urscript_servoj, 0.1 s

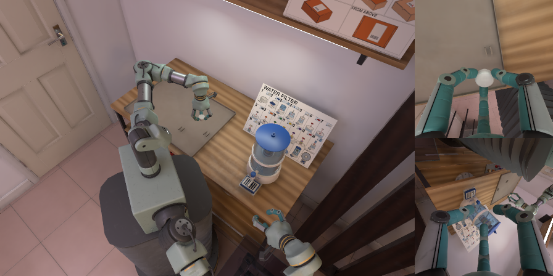R joints 60 79 -42 119 -75 91 103, 355 -249 299, -1 76 -64, -1 64 76, 40, tips 0 -28 147, 24 14 147, -24 14 147. L joints 117 82 -117 125 -121 106 -37, 346 410 159, 0 1 -100, 70 -72 -1, 29, tips 0 24 146, 19 -10 146, -19 -11 146. Torso joints 342. Base. Camera 57 -494 1268, 20 55 -81, 94 -35 -2
servoj([1.0497, 1.3714, -0.7344, 2.0791, -1.3013, 1.5877, 1.7979]) # right
rq_move(183) # right
set_thumb([0.000, -0.028, 0.147]) # right
set_index([0.024, 0.014, 0.147]) # right
set_middle([-0.024, 0.014, 0.147]) # right
servoj([2.0356, 1.4235, -2.0479, 2.1824, -2.1161, 1.8436, -0.6405]) # left
rq_move(204) # left
set_thumb([0.000, 0.024, 0.146]) # left
set_index([0.019, -0.010, 0.146]) # left
set_middle([-0.019, -0.011, 0.146]) # left
set_torso([0.342])
set_base([0.000, 0.000, 0.0000])

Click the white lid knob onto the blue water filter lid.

servoj([1.0487, 1.3725, -0.7341, 2.0795, -1.3000, 1.5866, 1.7971]) # right
set_thumb([0.000, -0.029, 0.147]) # right
set_middle([-0.025, 0.014, 0.147]) # right
servoj([2.0614, 1.2289, -2.0000, 2.1469, -1.9993, 1.8331, -0.4988]) # left
rq_move(231) # left
set_thumb([0.000, 0.009, 0.140]) # left
set_index([0.001, 0.001, 0.136]) # left
set_middle([-0.002, -0.001, 0.136]) # left
set_base([0.000, 0.000, -0.0002])
